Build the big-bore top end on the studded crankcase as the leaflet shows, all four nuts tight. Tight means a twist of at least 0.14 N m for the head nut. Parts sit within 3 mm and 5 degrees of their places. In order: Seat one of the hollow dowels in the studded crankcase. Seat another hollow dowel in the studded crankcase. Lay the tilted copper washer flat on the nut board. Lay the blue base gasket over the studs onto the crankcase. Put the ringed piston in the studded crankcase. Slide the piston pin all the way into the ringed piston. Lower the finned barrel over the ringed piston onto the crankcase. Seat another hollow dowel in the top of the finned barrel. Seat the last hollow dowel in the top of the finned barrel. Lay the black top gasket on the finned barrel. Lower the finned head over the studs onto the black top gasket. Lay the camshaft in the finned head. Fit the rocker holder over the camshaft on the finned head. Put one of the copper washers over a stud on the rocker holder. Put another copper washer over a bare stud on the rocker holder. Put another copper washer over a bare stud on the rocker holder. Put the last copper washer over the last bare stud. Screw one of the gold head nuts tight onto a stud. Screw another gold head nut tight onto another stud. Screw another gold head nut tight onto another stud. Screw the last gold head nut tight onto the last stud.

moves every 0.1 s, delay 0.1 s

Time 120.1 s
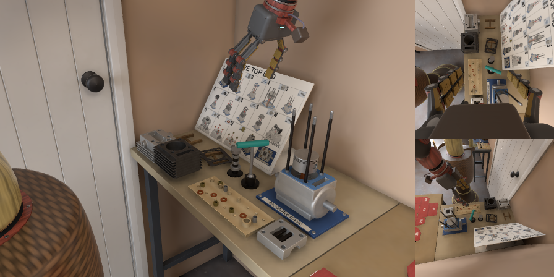C526 R525560450478593531581500558117e466444376

R441498533493499496500
R441499533494499496500
R442502532494500496500
R445512530494500496500
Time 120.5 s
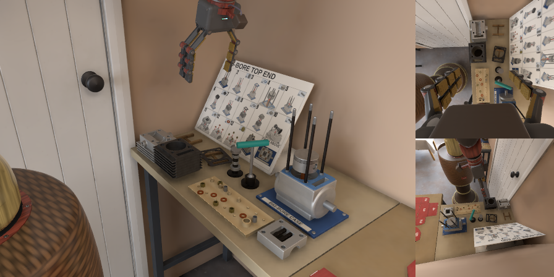C526 R496560467486597519581500558119e448439383

R450524528495499496500
R463542520494499496500
R478556512494500496500
R491564505495500496500
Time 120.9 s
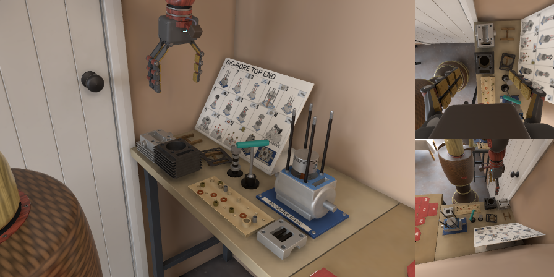C526 R479578477493599509581500559119e444445396

R498565499495500496500
R501562496495500496500
R501557497495500496500
R502545498497500497500
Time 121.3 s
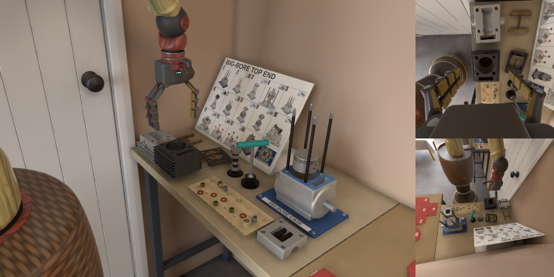C526 R478605477499600501581501559119e447459411

R502532497
R501515497
R501503497
hold
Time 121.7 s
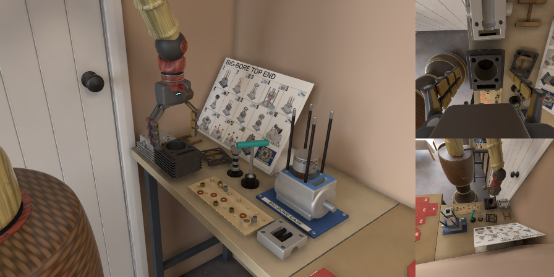C526 R478614477500600500581500559119e449465415

hold
hold
hold
hold
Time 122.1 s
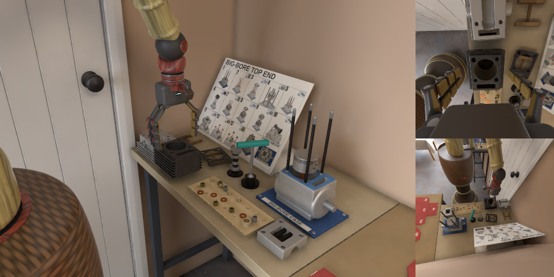C526 R478614477500600500581500559119e449465415

R502498498
hold
R501499498
hold
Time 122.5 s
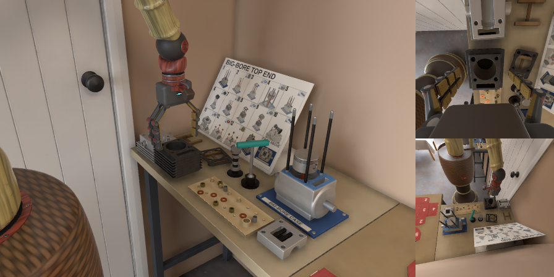C526 R479614477500600500581500559119e449465415

hold
R500503500
R500509500500501500500
R500513500
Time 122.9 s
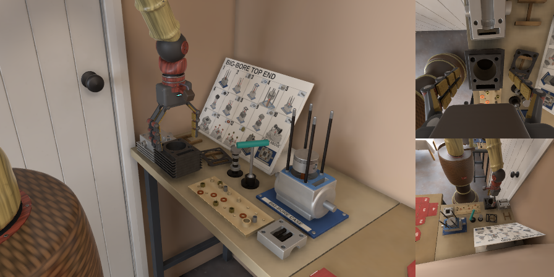C526 R479616477500600500581500559119e450465415

R500512500
R500512498
R500510498
R500505498
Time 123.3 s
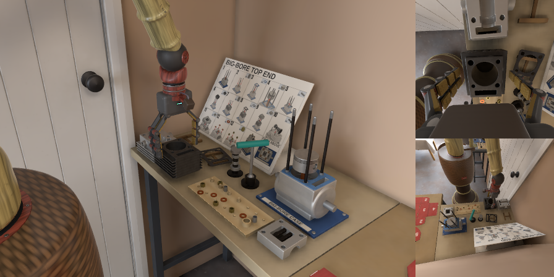C526 R479623477500600500581500558119e451470418

hold
hold
R500498499500500500474
hold
hold
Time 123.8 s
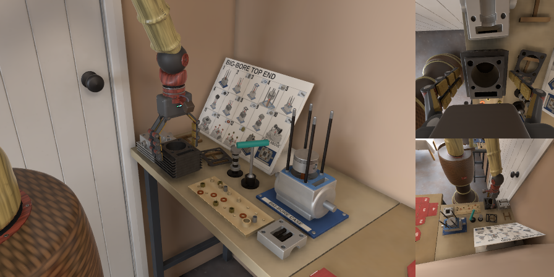C526 R479623477500600500581500558119e451471419

hold
hold
hold
hold
